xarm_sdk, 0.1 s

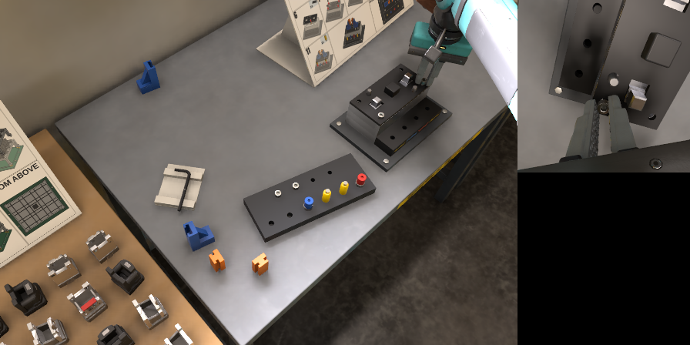R 555 -585 96, 1 1 -100, 94 33 1, 12. Camera 428 200 823, 32 -44 -84, -81 -59 0
arm.set_servo_cartesian([554.6, -585.1, 95.6, 179.4, -0.1, 109.2])
arm.set_gripper_position(94)

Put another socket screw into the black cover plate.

arm.set_servo_cartesian([555.1, -585.1, 93.0, 179.9, 0.1, 73.2])
arm.set_gripper_position(0)
